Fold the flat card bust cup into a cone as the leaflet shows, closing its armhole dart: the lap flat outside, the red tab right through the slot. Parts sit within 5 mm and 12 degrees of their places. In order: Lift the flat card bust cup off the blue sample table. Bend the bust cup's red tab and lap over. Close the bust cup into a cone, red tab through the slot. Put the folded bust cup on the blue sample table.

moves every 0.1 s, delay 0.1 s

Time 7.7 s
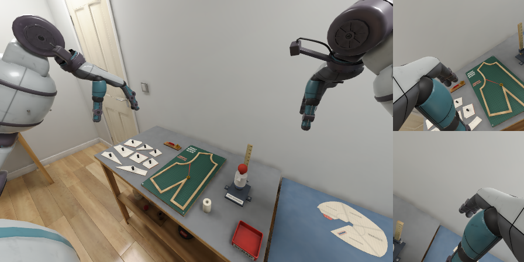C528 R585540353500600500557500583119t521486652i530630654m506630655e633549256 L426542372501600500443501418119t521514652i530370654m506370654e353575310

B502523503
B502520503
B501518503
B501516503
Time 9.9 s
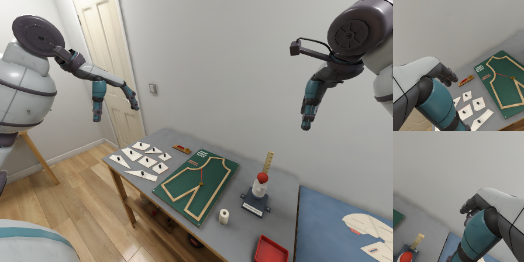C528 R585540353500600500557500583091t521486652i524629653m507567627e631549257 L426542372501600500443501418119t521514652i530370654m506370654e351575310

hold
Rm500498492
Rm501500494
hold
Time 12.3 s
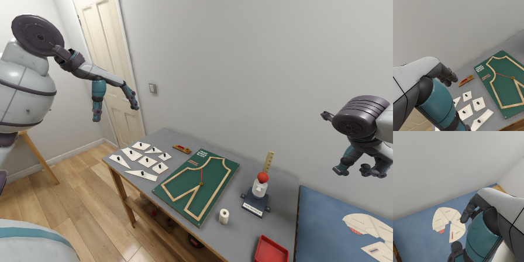C528 R636591337501600500599499484026t524525636i525588635m509555592e644527232 L426542372501600500443501418119t521514652i530370654m506370654e351575310

R531543489499520499500t500503498i500498499m500500499e499509505
R530543490500520499500t501500499i500501500m500500501e499513506
R529545490500519499500t501501499i500502500e500522505
R529548490500518499500e499526508
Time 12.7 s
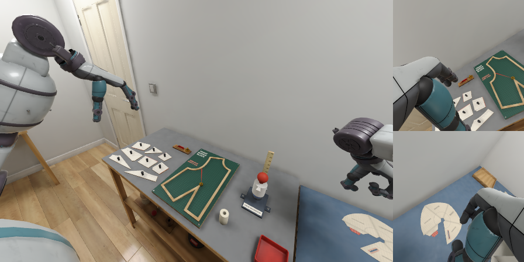C528 R649609332501600499591499458024t524527633i525587634m508555592e644533234 L426542372501600500443501418119t521514652i530370654m506370654e351575310

R527549491500517500500e498526508
R524551492500515500500
R521551493500513499500
R518552494500511499500
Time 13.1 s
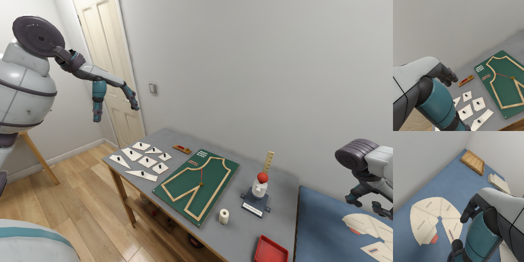C528 R660630329501600499578499438025t525527633i525589635m508555593e643546238 L426542373501600500443501418119t521514652i530370654m506370654e351575310

R513549495500508499500e495526509
R509545496501506499500e495522508
R505536498501503499500
R502527500
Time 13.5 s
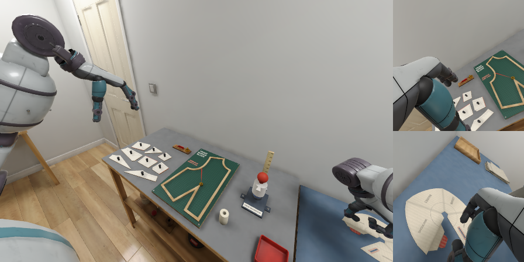C528 R665649327501600499571498429025t525527633i525589635m508555593e641555241 L426542372501600500443501418119t521514652i530370654m506370654e351575310

R500515500
R500506500
hold
hold
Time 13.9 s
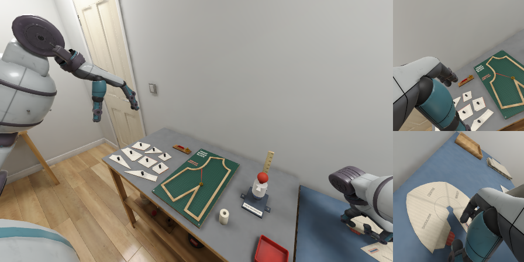C528 R665655327501600499571498429025t525527633i525589635m508555593e640558241 L426542372501600500443501418119t521514652i530370654m506370654e351575310

R500506501
R499512502
R499515502
R499513501
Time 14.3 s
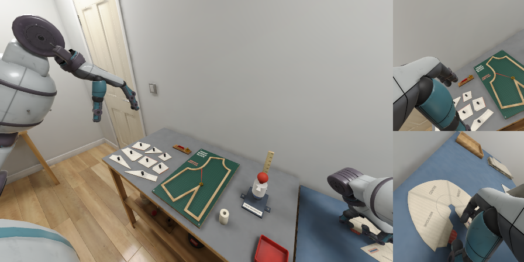C528 R665658328501600499571498429025t525527633i525589635m508555593e639560243 L426542372501600500443501418119t521514652i530370654m506370654e351575310

R500510500
R500507500
R500505500i500500501
R500506500
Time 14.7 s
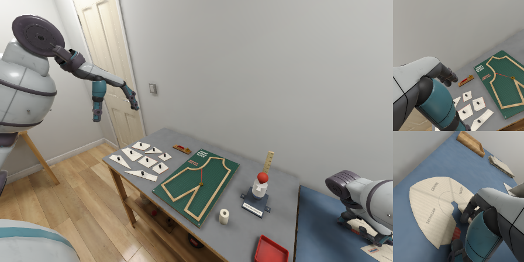C528 R665661328502600499571498429025t525527633i525589634m508555593e639562243 L426542372501600500443501418119t521514652i530370654m506370654e352575311

Rt499500500
Rt499500501
Ri499500502
Rt499499501
Rt500501501
R501504501t500505500i500496501
R502503502
R503503503i501495500e498498504
